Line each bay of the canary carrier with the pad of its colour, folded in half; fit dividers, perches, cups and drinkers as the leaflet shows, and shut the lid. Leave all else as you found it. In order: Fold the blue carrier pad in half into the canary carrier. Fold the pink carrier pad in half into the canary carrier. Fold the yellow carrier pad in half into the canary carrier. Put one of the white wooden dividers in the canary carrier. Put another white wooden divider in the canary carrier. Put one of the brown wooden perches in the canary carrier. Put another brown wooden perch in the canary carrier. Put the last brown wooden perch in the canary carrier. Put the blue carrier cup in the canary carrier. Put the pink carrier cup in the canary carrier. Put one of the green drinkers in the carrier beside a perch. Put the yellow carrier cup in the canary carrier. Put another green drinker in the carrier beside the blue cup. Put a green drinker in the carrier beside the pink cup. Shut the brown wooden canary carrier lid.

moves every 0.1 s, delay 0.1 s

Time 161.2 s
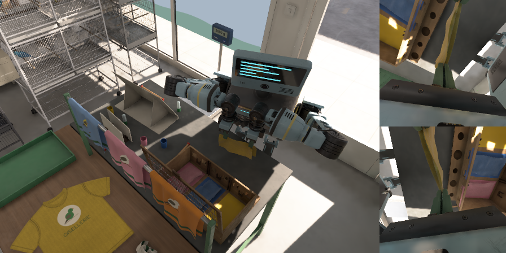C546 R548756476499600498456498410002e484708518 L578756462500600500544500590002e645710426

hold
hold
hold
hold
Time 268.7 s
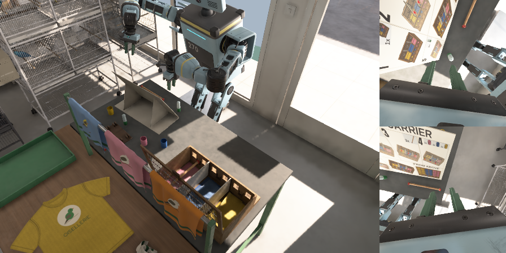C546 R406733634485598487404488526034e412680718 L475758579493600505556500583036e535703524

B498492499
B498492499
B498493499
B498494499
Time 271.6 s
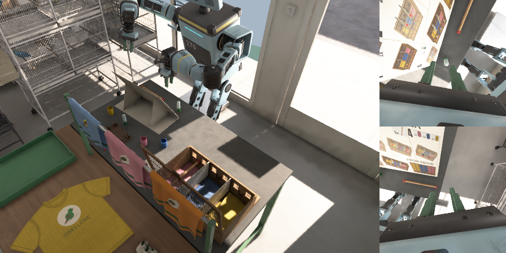C546 R403733641485598488404488526034e410680725 L471758586493600505556500583036e531703531

L485516522500502500500
L482519527500503500500
L481521529500503500500
L481521530500503500500
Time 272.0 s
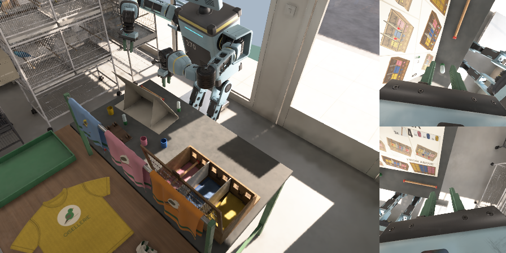C546 R403733641485598488404488526034e410680725 L465764595493600505559500581036e522707536

L481521530500503501500
L482520529500503501500
L481520529500503500500e476509526
L481521528500503500500e477509527
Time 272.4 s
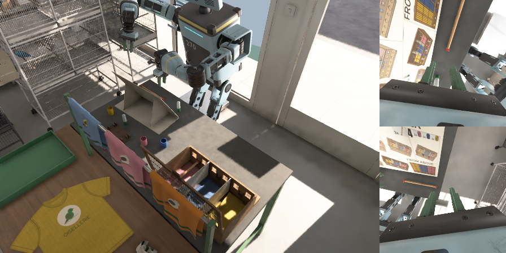C546 R403733641485598488404488526034e410680725 L457773608493600506562500578036e510713546

L482524525
L485530522500501501500
L487532517500501501500
L489534514
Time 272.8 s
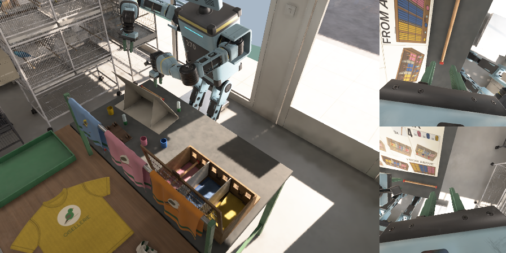C546 R403733641485598488404488526034e410680725 L449784619494600506565500576036e501719558

L491527510
L494519507
L497509503
hold
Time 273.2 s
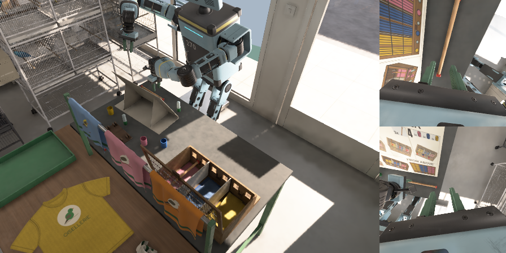C546 R403733641485598488404488526034e410680725 L445796624494600506565500576036e499726565

hold
L500504500
L500509500
L501513500
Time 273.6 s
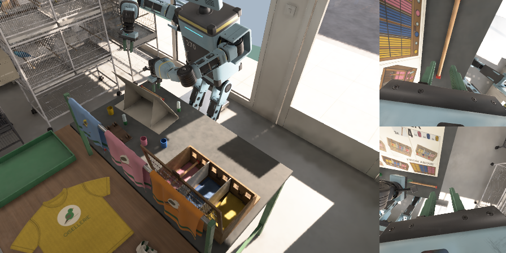C546 R403733641485598487404488526034e410680725 L445798625493600506565500576036e499727565

L501515500
L500516500e500505504
L500516500500500500497
L500516500
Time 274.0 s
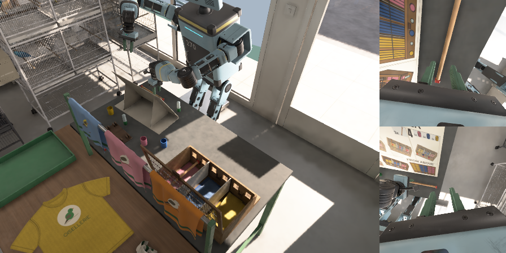C546 R403733641485598488404488526034e410680725 L445804625493600506565500576036e499730567

L500517500
L500513500
L500508500
L500504500
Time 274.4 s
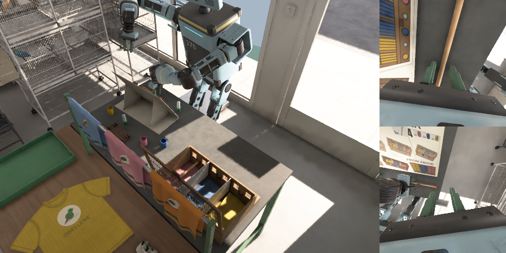C546 R403733641485598488404488526034e410680725 L445811625494600506565500576033e500733568

hold
hold
L501502501
L501503501500500500468
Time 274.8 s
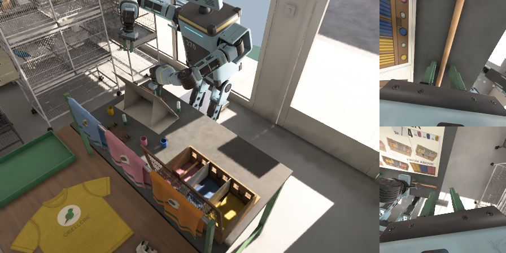C546 R403733641485598487404488526034e410680725 L445812625493600506565500576033e500734569

hold
L500502500
hold
hold
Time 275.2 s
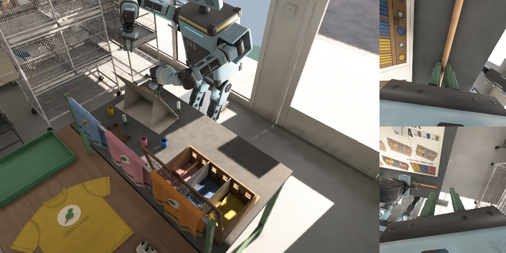C546 R403733641485598487404488526034e410680725 L445812625494600506565500576011e500734569

hold
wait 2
L499492499
L499480498
L499467499
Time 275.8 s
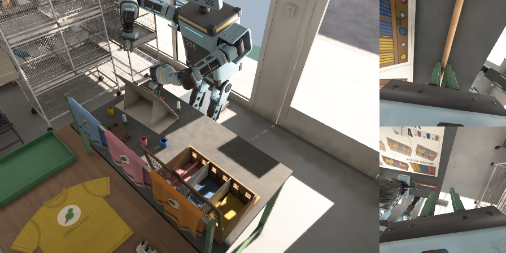C546 R403733641485598488404488526034e410680725 L445810625493600506565500576011e500734568

L500460499e496477491
L501457498500499500500e496474490
L502457497500498500500
L504459493500496499500
